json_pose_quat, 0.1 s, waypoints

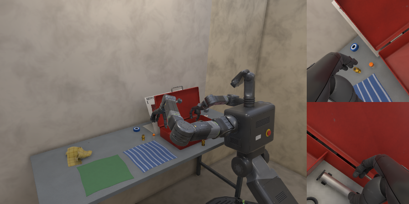R 463 37 91, 11 4 -99, 99 8 11, 36, tips 15 23 125, 24 70 125, 6 79 126, -10 40 66, -21 39 59. L 399 409 171, 0 0 -100, -100 0 0, 96, tips 15 12 123, 21 -106 124, 4 -106 125, -13 -107 122, -28 -104 102. Base. Camera -647 1130 782, 79 -50 -34, -54 -84 -1
{"right": {"position": [0.463, 0.037, 0.091], "rotation": [0.027, 0.678, 0.733, 0.051], "gripper": 0.036, "thumb": [0.015, 0.023, 0.125], "index": [0.024, 0.070, 0.125], "middle": [0.006, 0.079, 0.126], "ring": [-0.010, 0.040, 0.066], "little": [-0.021, 0.039, 0.059]}, "left": {"position": [0.399, 0.409, 0.171], "rotation": [0.001, 0.707, -0.707, -0.001], "gripper": 0.096, "thumb": [0.015, 0.012, 0.123], "index": [0.021, -0.106, 0.124], "middle": [0.004, -0.106, 0.125], "ring": [-0.013, -0.107, 0.122], "little": [-0.028, -0.104, 0.102]}, "base": [0.000, 0.000, 0.000]}

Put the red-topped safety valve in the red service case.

{"right": {"position": [0.451, 0.027, 0.115], "rotation": [0.030, 0.685, 0.726, 0.054], "gripper": 0.032, "thumb": [0.016, 0.023, 0.125], "middle": [0.006, 0.071, 0.125]}, "left": {"position": [0.398, 0.409, 0.171], "rotation": [0.001, 0.707, -0.707, 0.000]}}
